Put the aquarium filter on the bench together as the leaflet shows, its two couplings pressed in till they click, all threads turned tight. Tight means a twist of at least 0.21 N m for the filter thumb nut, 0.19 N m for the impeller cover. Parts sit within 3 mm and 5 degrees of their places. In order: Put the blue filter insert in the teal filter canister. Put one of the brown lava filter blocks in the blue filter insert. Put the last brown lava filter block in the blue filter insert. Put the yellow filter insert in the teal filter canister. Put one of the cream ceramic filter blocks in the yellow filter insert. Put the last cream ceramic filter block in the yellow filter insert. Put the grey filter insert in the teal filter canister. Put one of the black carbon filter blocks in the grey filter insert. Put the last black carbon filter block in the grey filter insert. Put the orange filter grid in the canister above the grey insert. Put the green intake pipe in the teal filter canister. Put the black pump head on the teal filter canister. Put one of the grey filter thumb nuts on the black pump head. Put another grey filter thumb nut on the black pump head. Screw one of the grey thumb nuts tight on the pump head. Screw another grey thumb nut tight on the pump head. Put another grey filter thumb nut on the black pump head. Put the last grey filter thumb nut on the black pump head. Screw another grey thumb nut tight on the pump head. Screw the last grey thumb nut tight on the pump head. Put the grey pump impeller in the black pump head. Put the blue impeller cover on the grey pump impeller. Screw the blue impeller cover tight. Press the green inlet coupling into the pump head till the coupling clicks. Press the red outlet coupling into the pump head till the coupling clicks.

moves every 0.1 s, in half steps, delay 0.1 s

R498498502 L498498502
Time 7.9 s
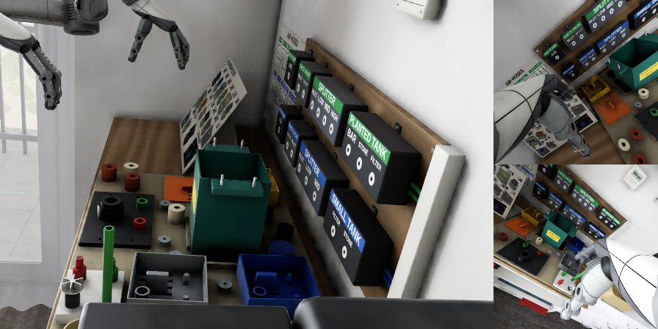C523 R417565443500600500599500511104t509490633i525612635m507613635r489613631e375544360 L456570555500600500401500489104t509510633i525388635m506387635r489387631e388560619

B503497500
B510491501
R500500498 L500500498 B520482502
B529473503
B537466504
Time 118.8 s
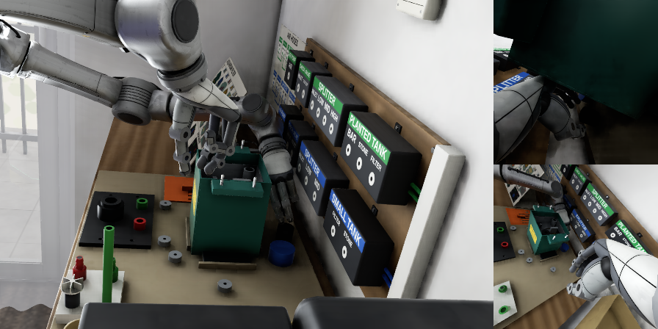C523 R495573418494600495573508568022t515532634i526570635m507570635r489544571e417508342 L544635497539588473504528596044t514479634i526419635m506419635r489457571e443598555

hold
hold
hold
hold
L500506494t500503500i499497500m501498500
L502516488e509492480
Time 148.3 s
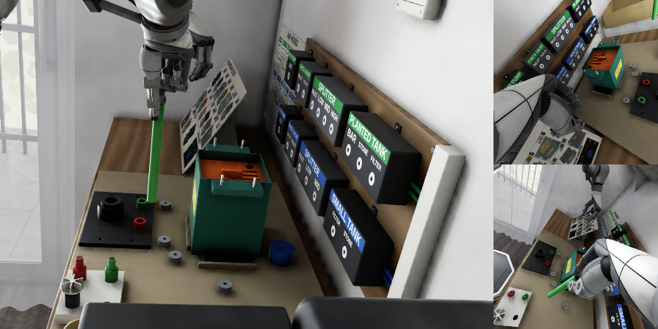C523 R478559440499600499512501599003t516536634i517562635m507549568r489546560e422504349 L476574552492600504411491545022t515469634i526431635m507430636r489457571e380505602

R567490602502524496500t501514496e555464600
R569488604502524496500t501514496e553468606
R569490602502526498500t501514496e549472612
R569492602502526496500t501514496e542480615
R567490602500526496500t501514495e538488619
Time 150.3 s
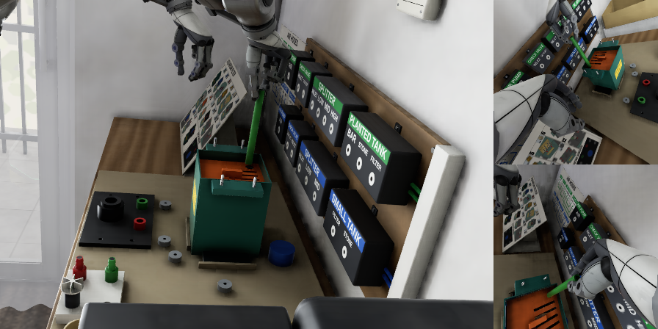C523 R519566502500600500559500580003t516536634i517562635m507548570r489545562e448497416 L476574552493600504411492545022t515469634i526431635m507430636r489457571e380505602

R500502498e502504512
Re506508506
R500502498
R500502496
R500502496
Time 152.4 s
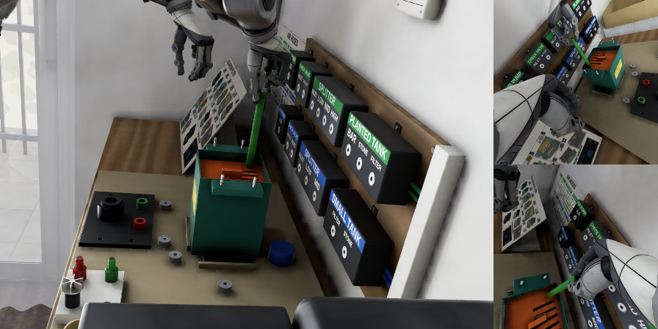C523 R520568502500600500559500580003t516536634i517563635m507548570r489545562e448498417 L476574552493600504411492545022t515469634i526431635m507430636r489457571e380505602

R498498496502500498500
hold
hold
hold
R498498498502500498500
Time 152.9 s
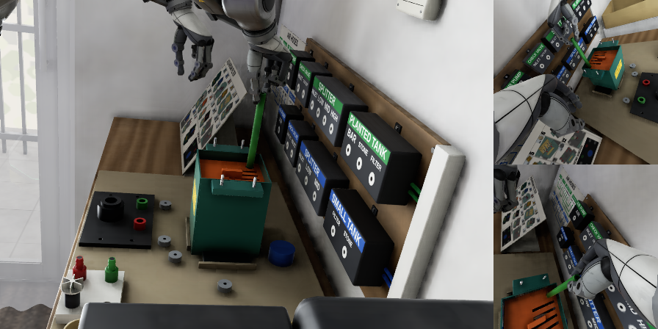C523 R520568502501600501559499580003t516536634i517563635m507548570r489545562e448497417 L476574552493600504411492545022t515469634i526431635m507430636r489457571e380505602

hold
hold
hold
hold
R498500496
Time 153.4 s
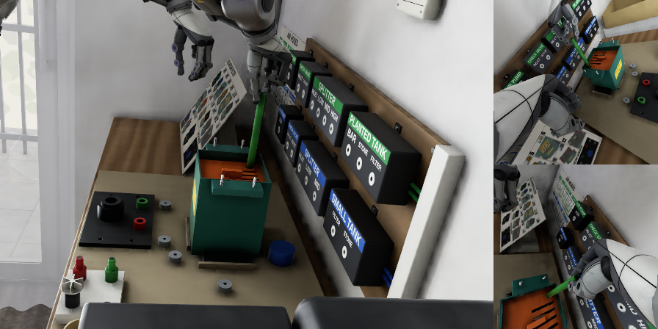C523 R520568502502600502559498580003t516536634i517563635m507548570r489545562e448497416 L476574552493600504411492545022t515469634i526431635m507430636r489457571e380505602

R498502496
R498502498
R498502498
R496502498
hold
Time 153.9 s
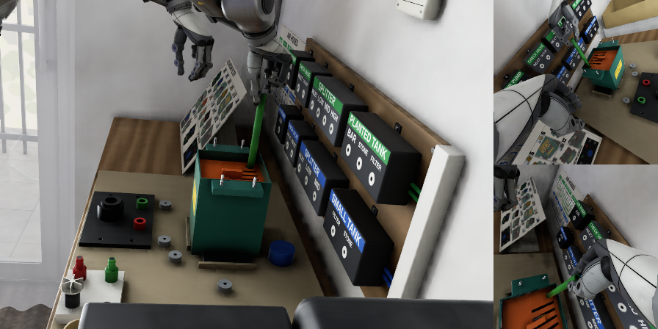C523 R521568502502600502559498580003t516536634i517563635m507548570r489545562e448497416 L476574552493600504411492545022t515469634i526431635m507430636r489457571e380505602

Ri501493498
Rt501508498i501491497
Rt501509498i501490497m500501499r500501499
Rt502511497i502489496
Rt502513497i502487496m500501499r500501499
Rt502513496i502486495m500500499
R498498496t502513496r500500499
R498496496t502513496
Rt501511497i502488496
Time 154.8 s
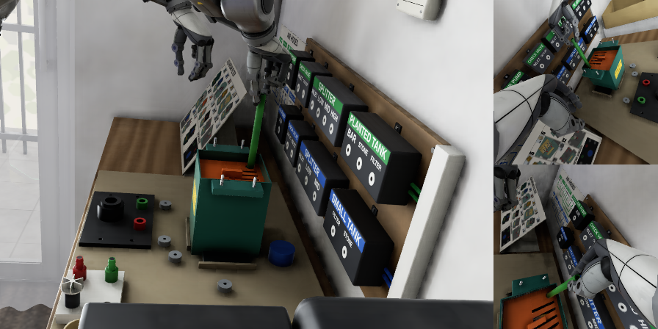C523 R520568502502600502559498580002t516537634i517562635m507549568r489547561e448497416 L476574552493600504411492545022t515469634i526431635m507430636r489457571e380505602

R498496498t501506498i501493498
Rt501505499i501494499m500500501r500500501
Ri501494498
R496498500m500500502r500499502
hold
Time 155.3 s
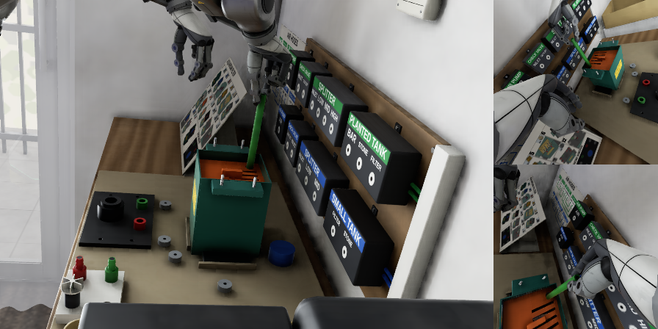C523 R520568502502600502559498580003t516536634i517562636m507548569r489546561e448497416 L476574552493600504411492545022t515469634i526431635m507430636r489457571e380505602

hold
hold
hold
hold
R498500498
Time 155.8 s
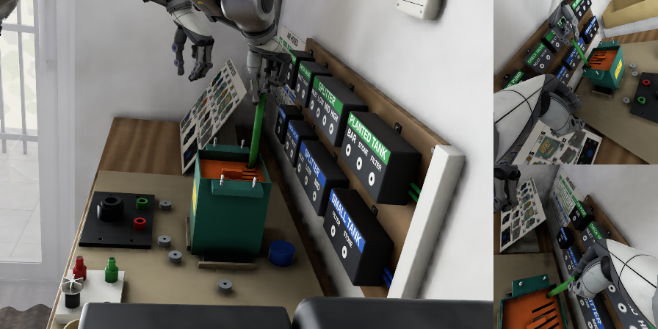C523 R520568502502600502559498580003t516536634i517562635m507548570r489545562e448497417 L476574552493600504411492545022t515469634i526431635m507430636r489457571e380505602

hold
R498502498
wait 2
Rt502508498i501493498
Rt502509497i501492497m500500499r500501499
Rt502511497i502490497
Rt502512496i502489496m500500498r500501498
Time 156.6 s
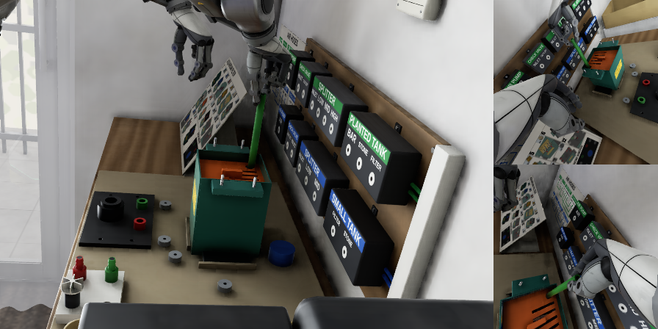C523 R520568502502600502559498580003t516536634i517562635m507548570r489546562e448497417 L476574552493600504411492545022t515469634i526431635m507430636r489457571e380505602

Rt502514496i502487495
Rt502513496
R498498496t502513496
R498496496t502513496
R496494498t502511497i502490497
R496494498t502507498i501494498
Rt501505499i500495499m500500501r500500501
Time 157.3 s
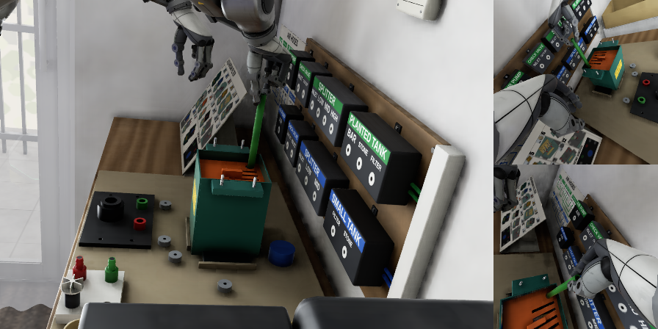C523 R520568502502600502559498580002t516537634i518561635m507549568r489547560e448497417 L476574552493600504411491545022t515469634i526431635m507430636r489457571e380505602

R496498496r500499501
Rm500500502r500499502
R496498494
hold
R496498496
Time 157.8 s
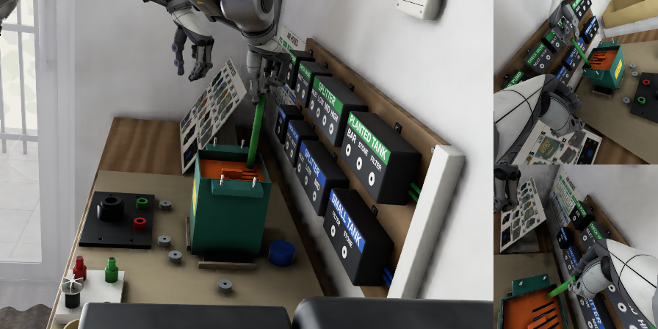C523 R520568502502600502559498580003t516536634i517562636m507548570r489546562e448497416 L476574552493600504411492545022t515469634i526431635m507430636r489457571e380505602

hold
hold
hold
hold
hold
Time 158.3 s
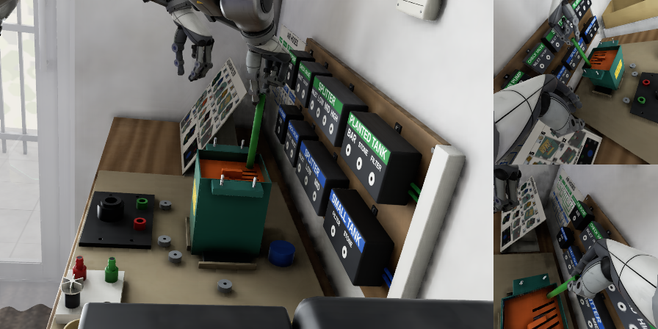C523 R520568502502600502559498580003t516536634i517562636m507548570r489546562e447497416 L476574552493600504411492545022t515469634i526431635m507430636r489457571e380505602

hold
hold
hold
hold
hold
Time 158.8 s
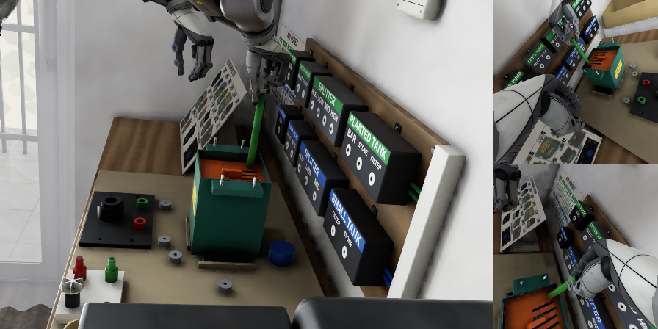C523 R520568502502600502559498580003t516536634i517562636m507548570r489546562e447497416 L476574552493600504411492545022t515469634i526431635m507430636r489457571e380505602

hold
hold
hold
hold
hold
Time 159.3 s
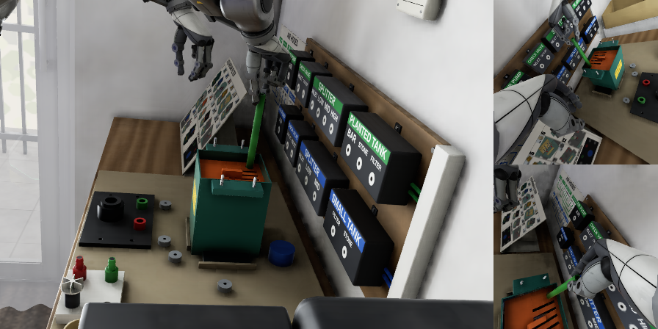C523 R520568502502600502559498580003t516536634i517562636m507548570r489546562e447497416 L476574552493600504411492545022t515469634i526431635m507430636r489457571e380505602

hold
hold
R496498498
R496498500
R498498502
hold
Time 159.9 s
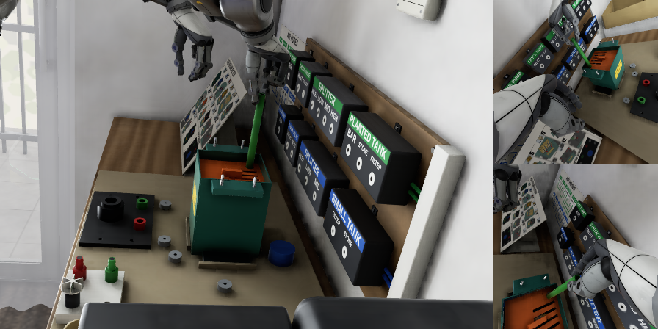C523 R520568502502600502559498580003t516536634i517562636m507548570r489546562e447497416 L476574552493600504411492545022t515469634i526431635m507430636r489457571e380505602

R498498500
R498496500
R498496500
hold
R498498498
